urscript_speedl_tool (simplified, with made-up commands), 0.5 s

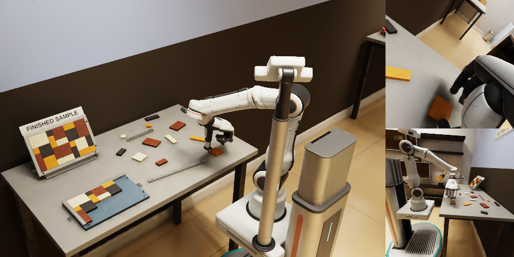R 127 1094 1656, 2 100 3, 74 -4 67, 38, tips 22 26 165, 21 107 167, 9 62 105, -14 57 93, -31 56 84. Base. Camera 1982, 1 52 86, 100 -2 0

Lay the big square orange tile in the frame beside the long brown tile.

speedl(in_tool([0.005, -0.002, 0.012, -0.01, 0.00, 0.00]), a=5)
rq_move(185)
set_thumb([0.000, 0.000, 0.000])
set_index([0.000, 0.000, 0.000])
set_middle([0.000, 0.000, 0.000])
set_ring([0.000, 0.000, 0.000])
set_little([0.000, 0.000, 0.000])
set_base([0.000, 0.000, 0.000])
